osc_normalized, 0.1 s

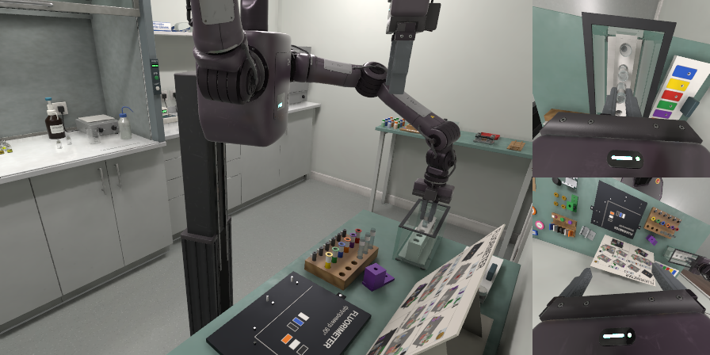R 392 -267 586, 0 0 -100, 0 100 0, 110. L 596 208 117, 0 0 -100, 94 -35 0, 14. Base. Camera 348 -857 639, -26 89 -38, 96 29 2

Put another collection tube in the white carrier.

[0.000, 0.000, 0.000, 0.000, 0.000, 0.000, -1.00, 0.001, 0.001, -0.013, 0.000, 0.006, 0.001, 0.46, 0.000, 0.000, 0.000]
